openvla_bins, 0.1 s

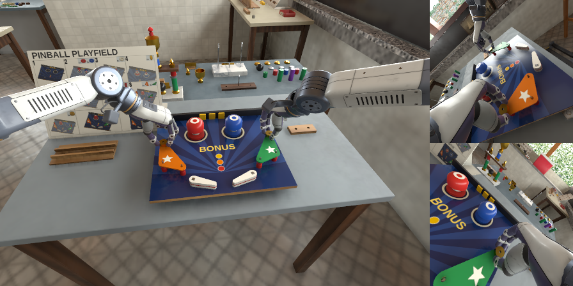R 172 -31 666, -1 74 67, -31 -64 70, 17, tips 16 30 124, 24 62 125, 6 62 125, -10 43 56, -22 42 51. L -155 -5 636, 0 72 69, -97 17 -17, 16, tips 15 -30 124, 25 -61 126, 6 -62 125, -10 -43 56, -22 -42 51. Base. Head -7 44. Camera 1331, 0 -72 -69

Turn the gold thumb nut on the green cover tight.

128 128 128 127 157 154 5 127 128 128 128 128 128 128 128 128 128 128 128 128 128 128 128 128 128 128 154 154 4 128 128 128 128 128 128 128 128 128 128 128 128 128 128 128 128 128 128 128 128
